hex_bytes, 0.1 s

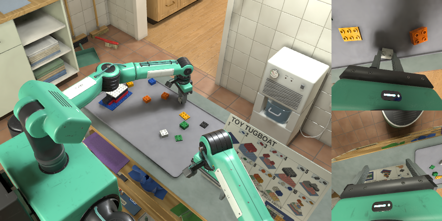R 145 903 540, 0 100 0, -69 0 72, 110. L 95 1132 1175, 1 100 0, -44 0 90, 31. Base. Camera 1158, 1 72 69, 100 -1 0

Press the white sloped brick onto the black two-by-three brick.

8008008008008008000007F67F67C8800800800D67800800800
